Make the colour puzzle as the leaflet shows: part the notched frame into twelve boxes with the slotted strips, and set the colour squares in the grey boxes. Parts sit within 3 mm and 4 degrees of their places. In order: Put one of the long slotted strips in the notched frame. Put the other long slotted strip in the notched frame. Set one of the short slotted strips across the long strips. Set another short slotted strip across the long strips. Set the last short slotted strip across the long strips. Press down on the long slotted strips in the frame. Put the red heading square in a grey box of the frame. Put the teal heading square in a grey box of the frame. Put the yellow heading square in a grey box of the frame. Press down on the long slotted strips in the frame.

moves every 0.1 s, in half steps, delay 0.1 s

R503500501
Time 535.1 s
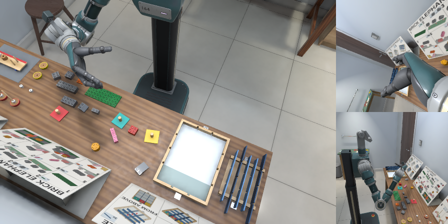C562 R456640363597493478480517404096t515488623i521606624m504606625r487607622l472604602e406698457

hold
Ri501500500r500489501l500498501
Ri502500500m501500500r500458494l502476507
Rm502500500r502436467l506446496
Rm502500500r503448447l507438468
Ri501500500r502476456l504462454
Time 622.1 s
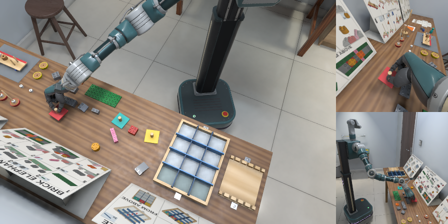C562 R390714363484586452405499531002t515533624i516557625m506544570r490540562l479539556e479661441

R501464502
R503480501m500500497r500501498l500501498
hold
Rm500500497r499501499
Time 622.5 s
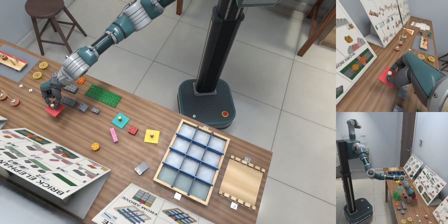C562 R390705363484586452405499531003t515533624i516557625m507544566r491540558l479539553e477659443

hold
R506498500500498500500m500501498r500501499l500501499
R522498490500492500500
R544498480500484500500
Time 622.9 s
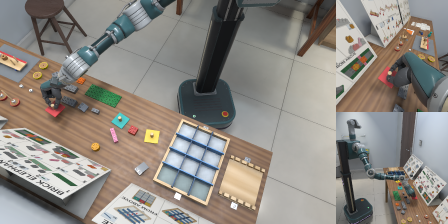C562 R390705363484586452405499530003t515533624i516557625m507545563r490541557l479541552e477659443

R568498466500476500500r499501499l500501499
R584496456500470500500
R596494447500464500500e505506519
R599496446499462498500e502500516
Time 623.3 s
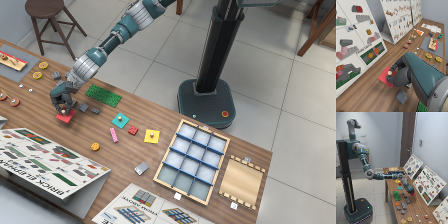C562 R402705356491587451401499515003t515533624i516557625m507545563r490542556l478542551e479662446

R601496445499460498500e500498511
R601494445499460498500e500498504
R601496445499462498500e497498497
R601496443499462498500e495496491
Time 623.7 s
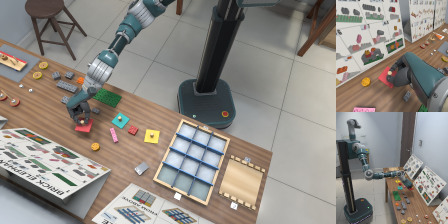C562 R423704345505587450401499488003t515533624i516557625m507545563r490542556l478542551e480662449

R602496443500460500500e494494485
R602494443500460500500e492492479
R602494443499462498500e492490473
R602494443499462498500
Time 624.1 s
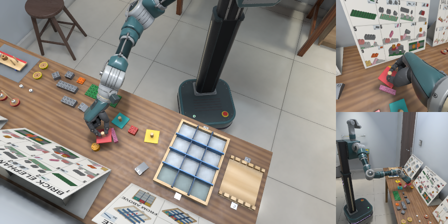C562 R447704332520587455409499459003t515533624i516557625m507545563r490542556l478542551e479661447

R602494443499462498500
R601496445500462500500
R601494445500460500500
R602494443499460498500
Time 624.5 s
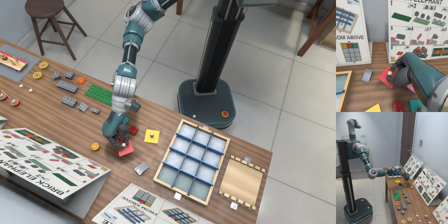C562 R468703320531587462423500436003t515533624i516557625m507545563r490542556l478542551e479661439

R602494443499462498500
R604496442499462498500
R604494442500462500500
R604494442500462500500
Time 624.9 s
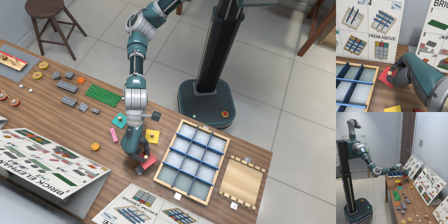C562 R487703310540587471441501419003t515533624i516557625m507545563r490542556l478542551e481661428

R603494445499462498500
R603496445499462498500
R598496447500464500500i501492498r500501500
R589496452500468500500
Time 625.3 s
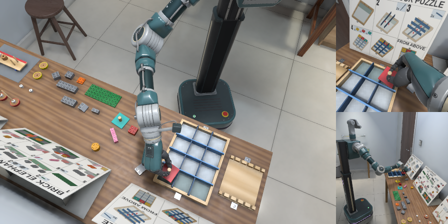C562 R510702296547587485468501405003t515533624i516557626m507545563r490542556l478542551e488662412

R563504468500478500500
R539514483499486498500
R518516496
R506512500498498501500
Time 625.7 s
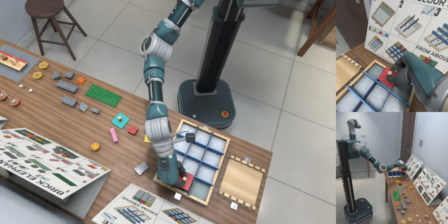C562 R522704290550587492482501402003t515533624i516558626m507545563r490543556l478542551e496662402

R501510502
R501508504
R503504503
hold
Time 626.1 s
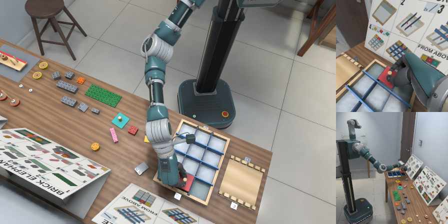C562 R522706290549587492482501402003t515533624i516558626m507545563r490543556l478542551e497663401

R501500502
R501500502
hold
hold
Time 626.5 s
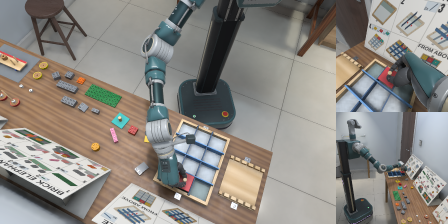C562 R522707290549587492482501402003t515533624i516558626m507545563r490543556l478542551e497663401

R501504504496500500500
R500512506491502499500
R500522506
R501528504
R503530501
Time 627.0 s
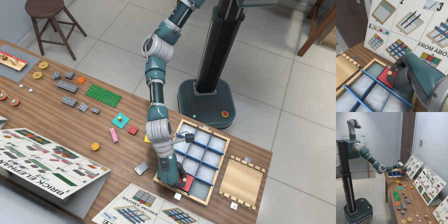C562 R522710290549586488482497402003t515533624i516558626m507545563r490543556l478542551e497665403

R503528503
R501518504
R501508504
R501502502
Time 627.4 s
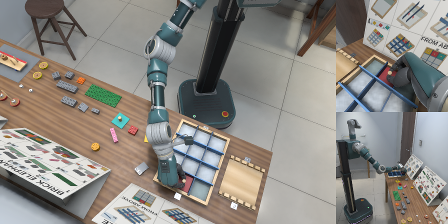C562 R522715290549586488482497402003t515533624i516558626m507545563r490543556l478542551e499666403

hold
hold
hold
R503500501499500503500
R504502500
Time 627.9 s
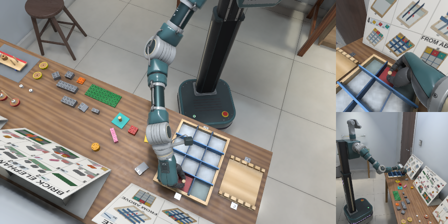C562 R522716290549586488482497402003t515533624i516558626m507545563r490543556l478542551e500666403

R505504502
R503502503
R501502504
R501502504500498500500t501507498i501493498
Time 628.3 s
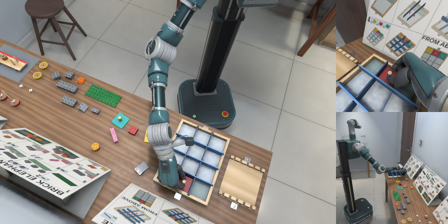C562 R522717290549587488482496402003t515533624i516558626m507545563r490543556l478542551e500667403

Rt500502499i500498499
Rt500499500i500501500
Rt500498500i500501500
Rt500498500i500502500
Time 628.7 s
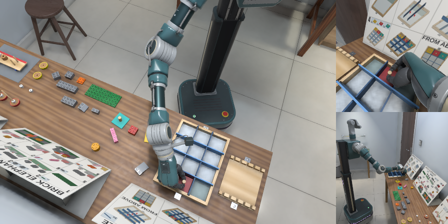C562 R522717290549587488482496402004t516533624i516558626m507545563r490543556l478542551e500666402

Rt500497500i500502500
Rt500495500i499506500m500500502r500499501l500499501
Rt500497500r500499504
Rt499500500i499503499m500499507l501498505
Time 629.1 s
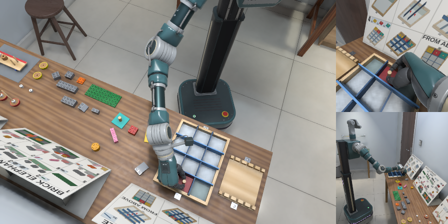C562 R522717290549587488482497402009t515529624i516561626m507545563r490542556l478542551e500667402

Rm500499504r500499507l501499504
Rt500501500m500499507l501498504
Rm499500505r500499505l501498503
Rm499500505r500500502
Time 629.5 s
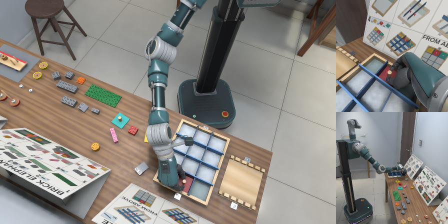C562 R522717290549587488482497402010t515529624i515564625m507544568r490541562l479540555e500667402

Rr500500502l500500502
Rr500500501
R501494502m500500501
R501476502l500501501
R500456504500502500500t500497500i500503500
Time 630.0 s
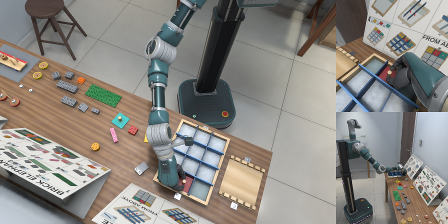C562 R522717290549587488482497402010t515529624i515565625m506543574r490540566l479538559e500667402

R490442519500510500500t500496500i500504500
R475444535500518500500i500503500
R459462556500528500500
R449482570500534500500
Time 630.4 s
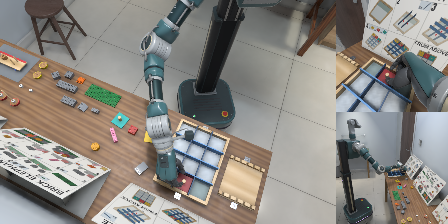C562 R520708292548587486478497403014t515526624i515567625m506543574r490540566l479539559e494665408

R446494578500538500500
R445496576500538500500
R444498574500538500500
R444500574500538500500
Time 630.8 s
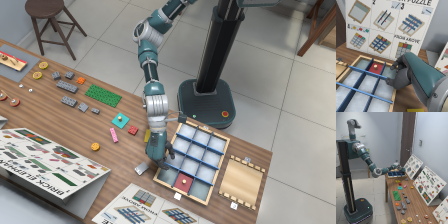C562 R508705307542587473452496412016t515525624i515568625m506543574r490540566l479539559e487667425

R445500576502538499500
R444500578502538499500
R444502578502540499500
R444504578500540500500
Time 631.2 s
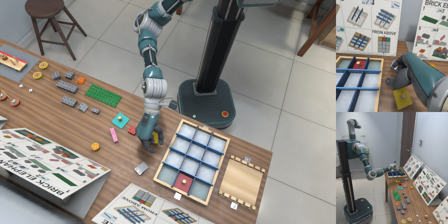C562 R496704322534586463431497428016t515525624i515568625m506543574r490540566l479539559e487670441

R444504578500540500500e523514568
R444504578502538499500
R445504576502538499500
R445504576502538499500
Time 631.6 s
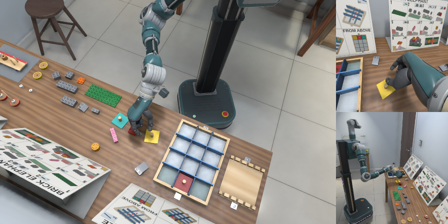C562 R484704338523586455413497450016t515525624i515568625m506543574r490540566l479539559e492673456

R448504577502540499500
R448504577502540499500e535510547
R448506577501538497500e532508541
R447504575500538500500e531508538
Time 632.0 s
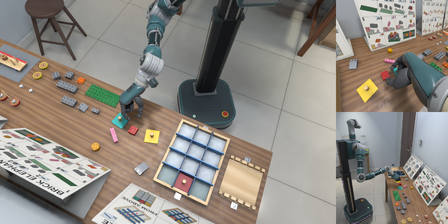C562 R474705351512586450404498472016t515525624i515568625m506543574r490540566l479539559e499675467

R453504569500536500500e530508529
R458502560502532499500
R469500543502524499500
R481500529502516499500
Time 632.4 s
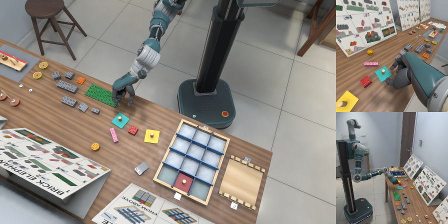C562 R462705365500586449400499498016t515525624i515568625m506543574r490540566l479539559e505677473

R491500516500508500500
R496500508500504500500
hold
hold
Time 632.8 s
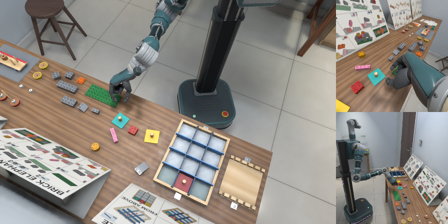C562 R458706371496586449400500508016t515525624i515568625m506543574r490540566l479539559e507677475

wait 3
R502500499
hold
hold
R502500499
hold
R501502497
R501508485
